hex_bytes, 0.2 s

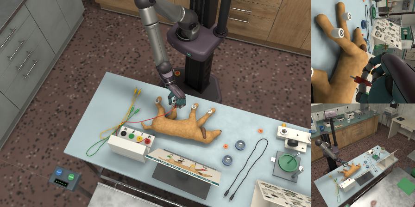R 3 1419 728, -27 72 -64, 92 0 -39, 0, tips 18 35 106, 20 56 108, 6 45 62, -10 44 55, -22 42 50. Camera 1547, -6 88 47, 100 7 0

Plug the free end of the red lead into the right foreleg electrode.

7FC8D87E682575B823FFF8038337DB8067D07DA8007FD8108017FE810800800800
